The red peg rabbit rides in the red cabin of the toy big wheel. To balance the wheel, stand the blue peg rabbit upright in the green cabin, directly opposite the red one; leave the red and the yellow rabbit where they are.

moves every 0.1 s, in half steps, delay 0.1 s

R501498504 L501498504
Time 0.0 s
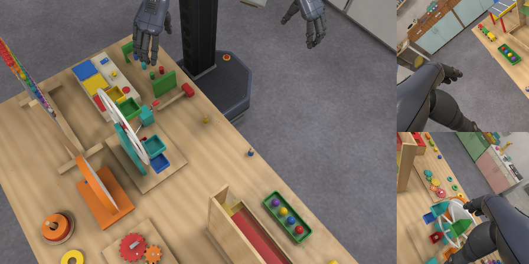C563 R473667405500600500464500407096t515488623i521606624m504606625r487607622l472604602e539658451 L573681430497600497441501581096t515512623i521394624m504394625r487393622l472396602e612655506

Rm500498500
Ri498500500m500481499r500489501l500498501
Ri496500500m500456485r500458494l502476507
R499498502i495500500m502445462r502437467l506446496
Rm502460457r503450448l507440468 L499500502
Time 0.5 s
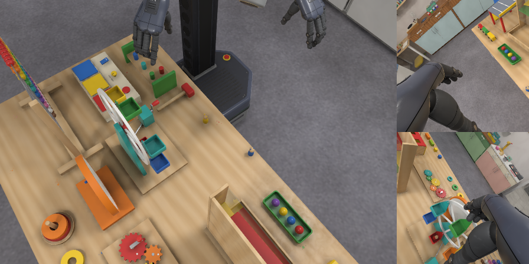C563 R473667405500600500464500407085t515488623i518605624m504571617r487576620l473588608e539658451 L573681430497600497441501581096t515512623i521394624m504394625r487393622l472396602e612655506

Ri498500500m502483470l505462455
Rl501489465
Rm500499494l500500486
Rt500501500i500499500m500500495r500501495l500501494 L501498504
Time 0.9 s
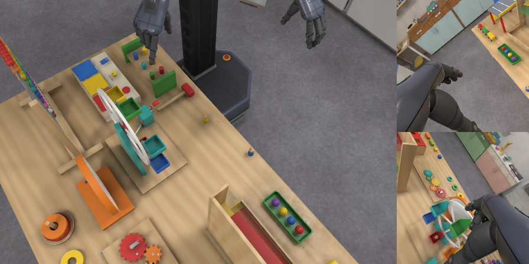C563 R473667405500600500464500407071t515488623i515605624m506543579r490539571l478538564e539658451 L573681430497600497441501581096t515512623i521394624m504394625r487393622l472396602e612655506

R510506506500504498500t500503501i500497501
R521516509499508496500t500512503i500488503m500500497r500500498l501500498
R536530512497514495500i500490503r500500499l501500499
R548544513496520493500t500502501i500497501m500500501
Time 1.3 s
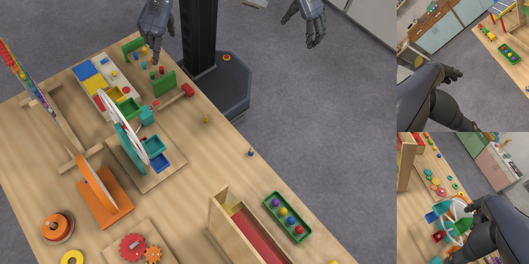C563 R476670406502600499459500409060t515495625i515597626m506543574r490540567l479538560e541660452 L573681430497600497441501581096t515512623i521394624m504394625r487393622l472396602e612655506

R561556514496522491500t500498500i500501500m500500501l500501500
R569566512496524491500t500505501i500493501m500500499r500501498l500501499
R572574510495526489500t500501499i500501499m501500500r499500500l500501500e542594564 Le500500500
R572578508493526489500i500502499m500500501r500500501e533596570
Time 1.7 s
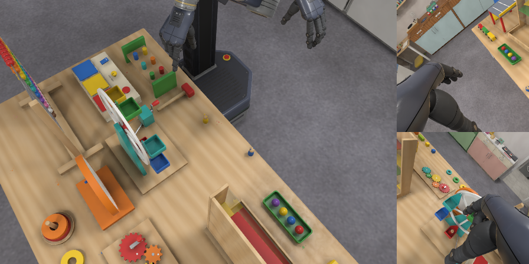C563 R490683408508600495444500417054t515499626i515592627m506543573r490541565l479539559e550676461 L573681430497600497441501581096t515512623i521394624m504394625r487393622l472396602e612655506

R567580505493524489500t500498498i500503498m500500501r500500501l500500501e523594573
R564580501491524488500t500502499i500498499
R563582495488522484500t500504500i500497500
R560586492486518483500t500502500
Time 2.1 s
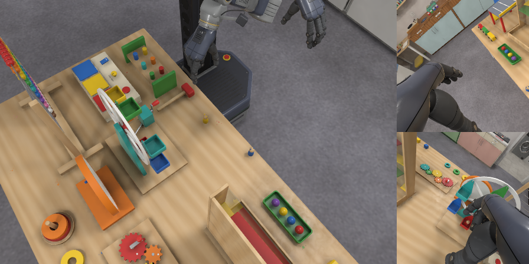C563 R506701408515598486430501429054t515499624i516594625m506543574r490540566l479539560e555697477 L573681430497600497441501581096t515512623i521394624m504394625r487393622l472396602e612655506

R555588491484508483500t500511501i500489501m500500498r500500498l500500499
R553588487482496484500t500504500i500497500m500501500r500500499l500499500e474580570
R550588484484486483500t500504500i500498499m500500501e468572563
R549590482487480487500t500502499i500500499m500500501r500500501e459568551
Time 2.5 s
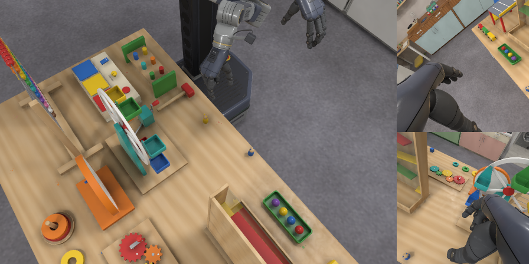C563 R519721404527593474428501430044t515506625i515587626m506544574r490540565l478539560e551717492 L573681430497600497441501581096t515512623i521394624m504394625r487393622l472396602e612655506

R546590479489478488500t500503500i500497500e454564542
R541592476491476488500t500504500i500495500e452558530
R539594474491474490500t500505500i500495500e449552520
R539596472492472492500i500496500
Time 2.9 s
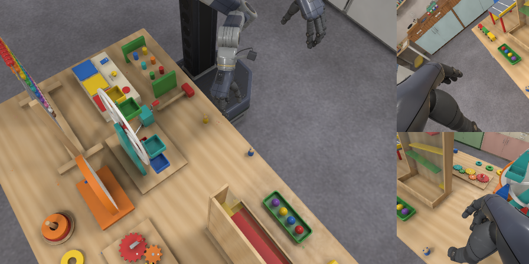C563 R529741399540588473441501419039t515510624i516584626m506544574r490540566l478538560e541731502 L573681430497600497441501581096t515512623i521394624m504394625r487393622l472396602e612655506

R537596473494472491500t500504500i500495500l500501499
R532596472494472491500t500513499i500486499m500500497r500500497l501501498
R530598472494472491500t500503500i500496500m500500499r500500499l501500500
R529600475496474491500t500497500i500504500m500500501r500500501
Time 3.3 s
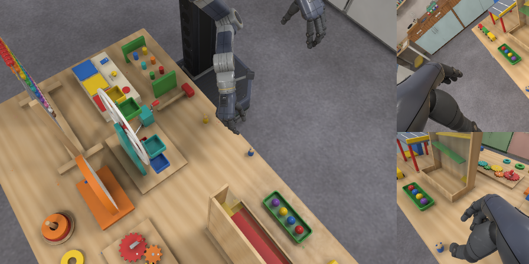C563 R537763393550584478459500409024t515519624i515573625m506544573r490540565l479539559e529742504 L573681430497600497441501581096t515512623i521394624m504394625r487393622l472396602e612655506

R524594480496476493500l500500501
R519582485496478493500m500500501r500500501
R514564490497484495500
R511546495497488497500
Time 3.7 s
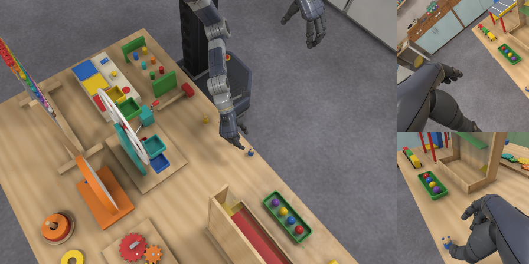C563 R542782389558580485475500403033t515514624i515580625m506544574r490540566l479539560e518748500 L573681430497600497441501581096t515512623i521394624m504394625r487393622l472396602e612655506

R508526500
R502510501
R500500502500498500500
hold
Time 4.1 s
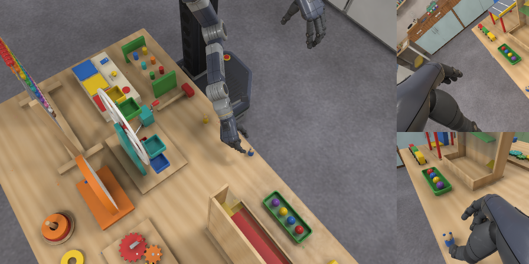C563 R544787388560579487479500402033t515513624i515580625m506544574r490540566l479539560e515750499 L573681430497600497441501581096t515512623i521394624m504394625r487393622l472396602e612655506

Rt500502500i500499500
R504506501t500504500i500497500
R508518500t500509499i500493499m500500498r500500498l500500498e510496498
R516530498t500502500i500498500m500500499r500500499l501500500
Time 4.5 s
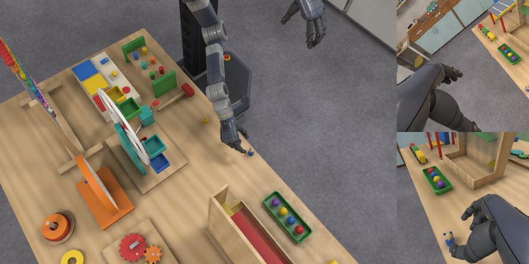C563 R544788388560579488480500402030t515516624i515578625m506544574r490540566l479539560e515750498 L573681430497600497441501581096t515512623i521394624m504394625r487393622l472396602e612655506

R522538499t500508499i500492499m500500498r500500499l500500499
R524538498t500498500i500501500m500500501r500500501l500500501
R522530497t500505500i500495500m500500501r499500500l499500500
R516522498t500498501i500502501r500500501l500500501
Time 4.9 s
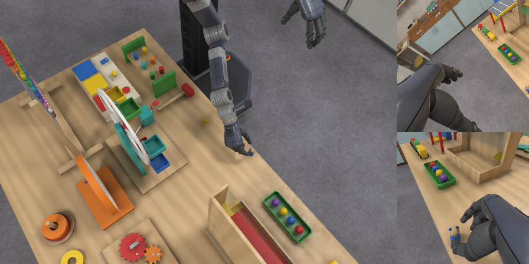C563 R549797387560579488480500402023t515521624i515574625m506544573r490540565l479539559e516749497 L573681430497600497441501581096t515512623i521394624m504394625r487393622l472396602e612655506

R512514499t500506499i500493499m500500499r500500499l501500500
R506508501t499500500i500499500m500500501r500500501
Rt500499500i499500500m500500501
Rt500497501
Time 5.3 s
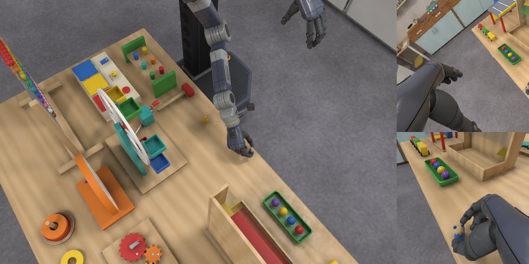C563 R551800387560579488480500402018t515524624i515570625m506543574r490540566l479539559e518748496 L573681430497600497441501581096t515512623i521394624m504394625r487393622l472396602e612655506

Ri500501500
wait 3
R500496502
hold
hold
Rt500502500
Rt500510500i500492500
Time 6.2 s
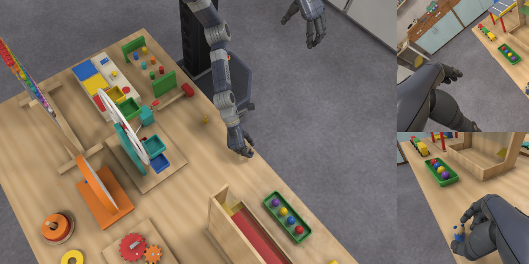C563 R551799387560579488480500402022t515521625i515572625m506543574r490540566l479539559e518748496 L573681430497600497441501581096t515512623i521394624m504394625r487393622l472396602e612655506

R500500502t500512500i500489501
Rt500505500i500490500
Rt500504500
Rt500504499i500496499m500500499r500500499
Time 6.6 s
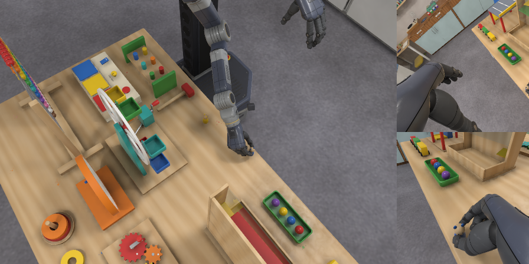C563 R551800387560579488480500402008t515530625i515563626m506543574r490540566l479539559e518748496 L573681430497600497441501581096t515512623i521394624m504394625r487393622l472396602e612655506

Rt501509497i501493498m500500497r500500497l500500498
Rt501512496i502490497
Rm500500497r500500497l501500497
R500496502500502500500t501512497i502488496m500500497r500500497
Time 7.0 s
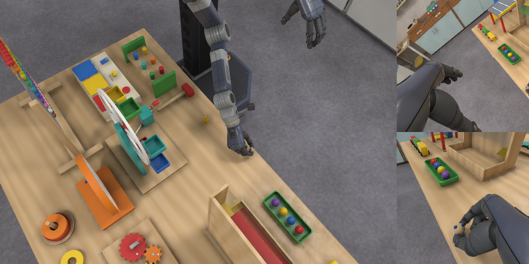C563 R551800387560579488480500402006t515532624i516562626m506544572r490540564l479539557e518748496 L573681430497600497441501581096t515512623i521394624m504394625r487393622l472396602e612655506

R500486502500508500500t501511497m500500497r500500497l501501498
R501472504500514500500m500500497r500500497l500500498
R499452504500522500500
R495436505500528500500m500500497r500501497l500500498e568460527
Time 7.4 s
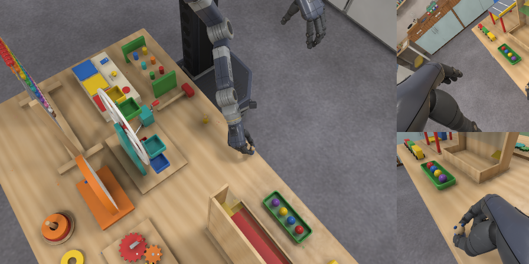C563 R551796387559579483472500404006t515532624i516562625m506544568r490540560l479540554e520747498 L573681430497600497441501581096t515512623i521394624m504394625r487393622l472396602e612655506

R485422508500532500500e581444528
R476412510500534500500m500500497r500501498l500501498e582432526
R464410513500534500500e579424522
R454414515500536500500m500501498r500501498e572420516
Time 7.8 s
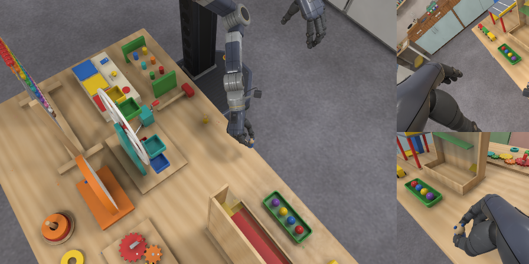C563 R547778388553579469450500414006t515532624i516562625m507544565r490541558l479540552e536736504 L573681430497600497441501581096t515512623i521394624m504394625r487393622l472396602e612655506

R446418515500536500500
R440420516500536502500m500501498r500501499l500501499
R436424517502536501500
R436426515502536500500r499502499
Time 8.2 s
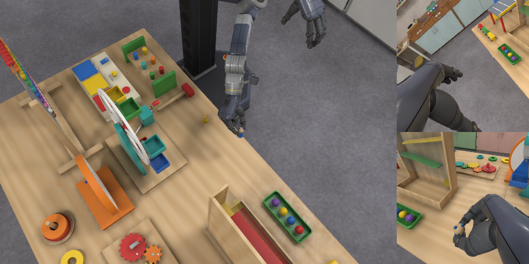C563 R535760391543579456428500430007t515532624i516562625m507545563r490542556l478541551e549719508 L573681430497600497441501581096t515512623i521394624m504394625r487393622l472396602e612655506

R433428514500536500500
R431428514500536500500
R430430517500536500500
R430432517500534500500
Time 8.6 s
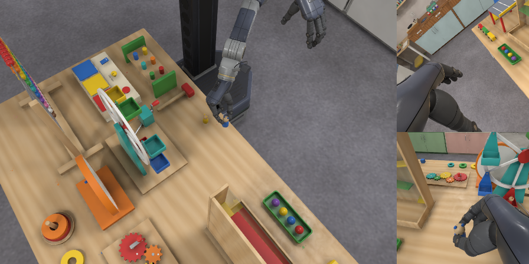C563 R520745393530579447412501452007t515532624i516562625m507545562r490543556l478542551e557702507 L573681430497600497441501581096t515512623i521394624m504394625r487393622l472396602e612655506

R428434515500534500500
R427436513500536500500
R427438513498536500500
R425440514499536502500
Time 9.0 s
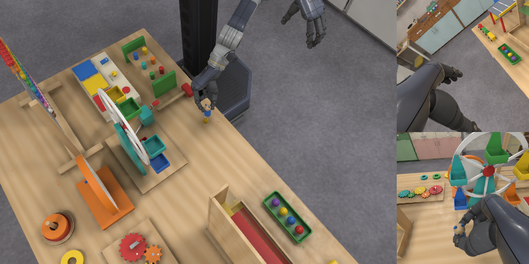C563 R504731396515579440403501477007t515532624i516562625m507545562r490543556l478542551e560694503 L573681430497600497441501581096t515512623i521394624m504394625r487393622l472396602e612655506

R425440514500536500500e504478458
R423442512500534500500
R420446511500534500500
R420448509500536500500
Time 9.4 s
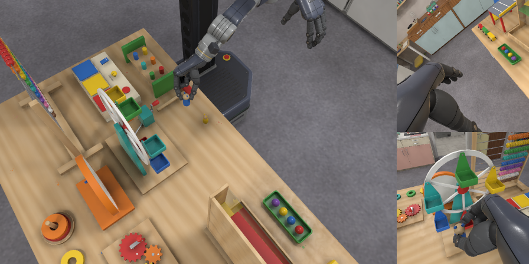C563 R486718399498579439400500503007t515532624i516562625m507545562r490543556l478542551e560690494 L573681430497600497441501581096t515512623i521394624m504394625r487393622l472396602e612655506

R419450505500536500500e488484425
R417452503500534500500e483480420
R415458498500534500500e473484412
R414466492500534502500e467488411
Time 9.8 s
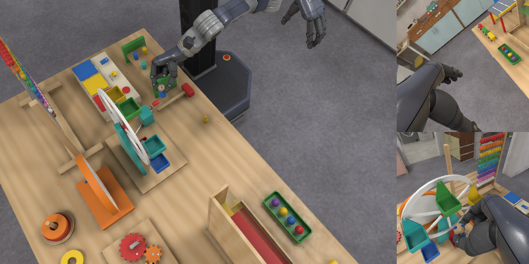C563 R467707400482579442405501530007t515532624i516562625m507545562r490543556l478542551e558686478 L573681430497600497441501581096t515512623i521394624m504394625r487393622l472396602e612655506

R423478486500530502500t502512497i501489497e464494420
R434490481500524500500e462502429
R452498481498518500500e467504446
R470502487498512500500
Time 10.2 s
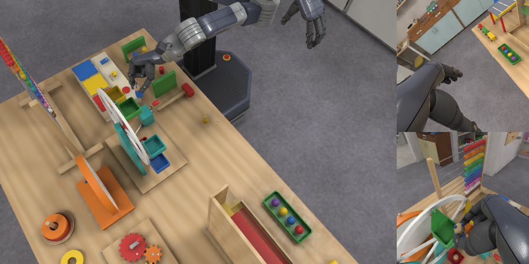C563 R451703396470579447413500550006t516532624i515563626m507545562r490543556l478542551e550684460 L573681430497600497441501581096t515512623i521394624m504394625r487393622l472396602e612655506

R486502495500506500500
hold
R500496502
R500498502498500500500
hold
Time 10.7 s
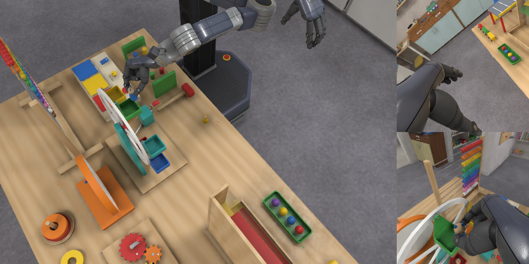C563 R448704394468579448415500553006t516532624i515563626m507545562r490543556l478542551e546684455 L573681430497600497441501581096t515512623i521394624m504394625r487393622l472396602e612654506

R499498502
R491500496
R483504488
R479512482
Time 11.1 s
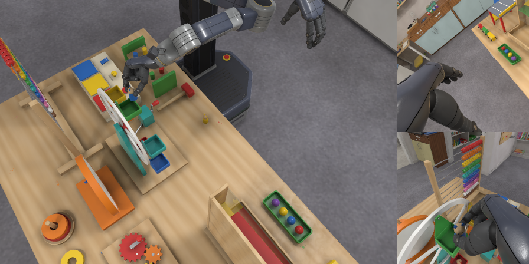C563 R447704394468579448415500553006t516532624i515563626m507545562r490543556l478542551e546684454 L573681430497600497441501581096t515512623i521394624m504394625r487393622l472396602e612654506

R479522482
R487530491
R493532498e498516499
R498526500e503510503
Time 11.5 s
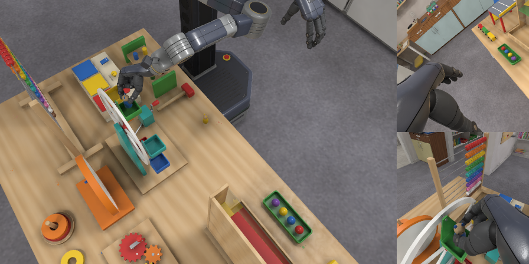C563 R443709390468579448415500553006t516532624i515563626m507545562r490543556l478542551e543687451 L573681430497600497441501581096t515512623i521394624m504394625r487393622l472396602e612654506

R501520504
R501514504
R500510502
hold
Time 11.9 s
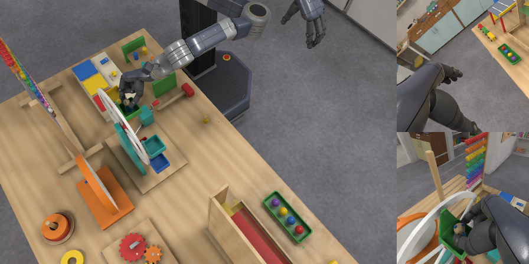C563 R443714390468579448415500553006t516532624i515563626m507545562r490543556l478542551e543689451 L573681430497600497441501581096t515512623i521394624m504394625r487393622l472396602e612655506

hold
hold
hold
Rt500508498i501491497
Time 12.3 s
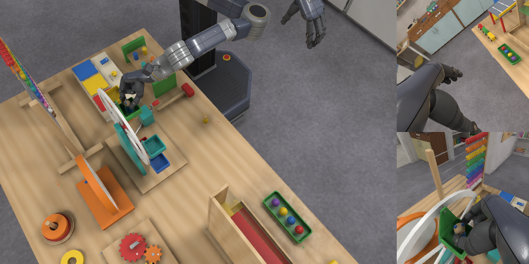C563 R443715389468579448415500553006t516532624i515563626m507545562r490543556l478542551e543689451 L573681430497600497441501581096t515512623i521394624m504394625r487393622l472396602e612655506

R501500504t500503499i500497499
Rt500499500i500501500
Rt500498500i500502500
Rt500497500i500503500
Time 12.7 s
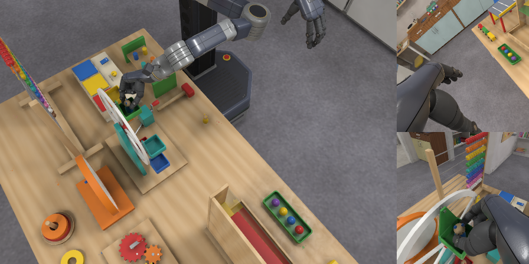C563 R443715390468579448415500553008t516531624i515563626m507545562r490543556l478542551e543690451 L573681430497600497441501581096t515512623i521394624m504394625r487393622l472396602e612655506

Rt500496500i500504500
Rt500495500i500505500m500499505r500498504l500499504
Ri500503500m500498507l500499503
R501492506m500499508r500498507l501498506
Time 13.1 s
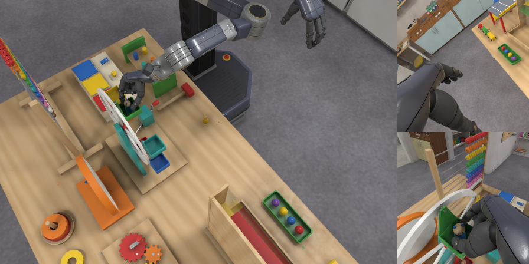C563 R443715390468579448415500553015t515527624i515568626m507545563r490543556l478541552e543690451 L573681430497600497441501581096t515512623i521394624m504394625r487393622l472396602e612655506

R505484511t500497500i500503500m500500503r500500504l501500503
R511472520t500489500i500510500m500500502r500500504l500500503
R517462529t500497500i500503500m500500502l500500502
R524452541t500491500i500508500m500500504r500500502e523476527
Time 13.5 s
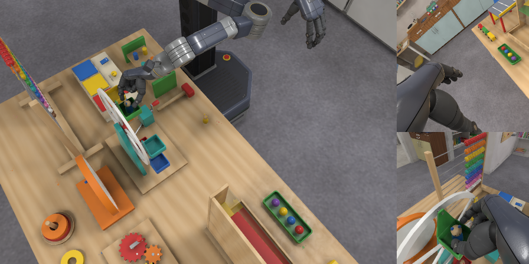C563 R444712391468579448415500553022t515521624i515573626m507543570r490541563l478540557e544688452 L573681430497600497441501581096t515512623i521394624m504394625r487393622l472396602e612655506

R531446550t500497500i500502500r500500502e530472538
R535446560t500489500i500510500l501500501e529480544
R536450563t500498500i500502500r500499501e531486550
R535458560t500491500i500509500e526488549
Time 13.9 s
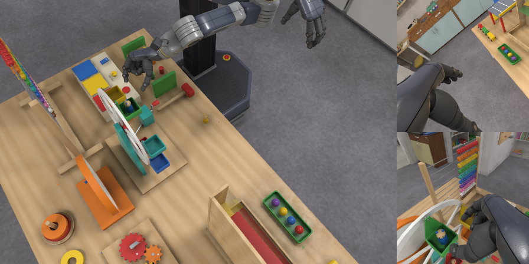C563 R451701402468579448415501553033t515514625i515580626m507543574r490541565l478540559e550683461 L573681430497600497441501581096t515512623i521394624m504394625r487393622l472396602e612654506

R531466552t500496500i500503500
R525474543t500488500i500511500
R518482533t500485500i500513500
R510490516i500513499
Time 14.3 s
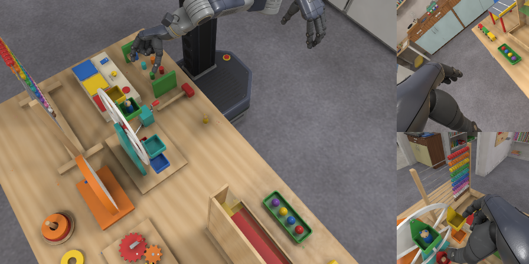C563 R458693413468579448415501553046t515505625i515588626m507543574r490540566l479540559e555682471 L573681430497600497441501581096t515512623i521394624m504394625r487393622l472396602e612654506

Ri500506499
hold
R499500502
hold
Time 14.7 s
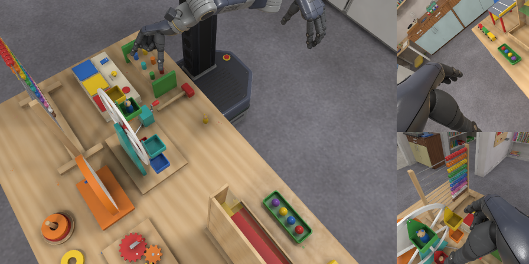C563 R459692415468579448415500553064t515492624i515599626m507543574r490540566l479540559e556682473 L573681430497600497441501581096t515512623i521394624m504394625r487393622l472396602e612654506

hold
hold
hold
hold
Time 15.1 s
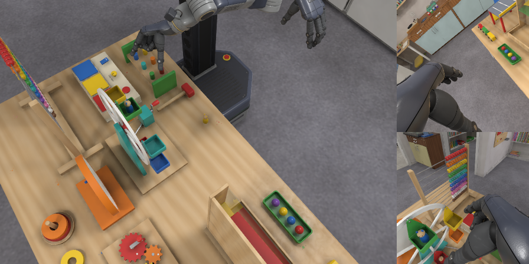C563 R459692415468579448415500553064t515492624i515599626m507543574r490540566l479540559e556682473 L573681430497600497441501581096t515512623i521394624m504394625r487393622l472396602e612654506

hold
hold
hold
hold
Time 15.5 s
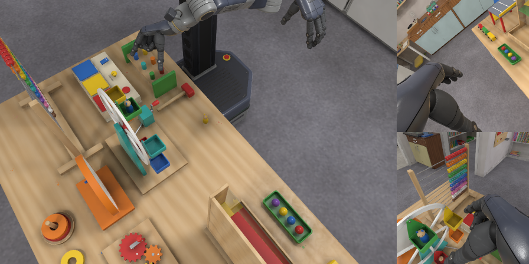C563 R459692415468579448415500553064t515493624i515599626m507543574r490540566l479540559e556682473 L573681430497600497441501581096t515512623i521394624m504394625r487393622l472396602e612654506

done
